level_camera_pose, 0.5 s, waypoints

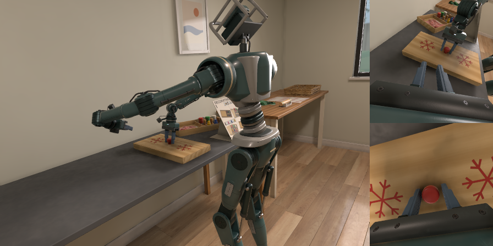R -132 476 1431, -15 98 -15, -73 -1 68, 46. L -336 329 1266, 43 47 77, 87 1 -49, 24. Base. Camera 1336, -2 25 97, 100 8 0
R467619608485598485427499568046 L416582567543547577587501451024 B500500500

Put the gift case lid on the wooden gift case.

R467619608485598485427499568041
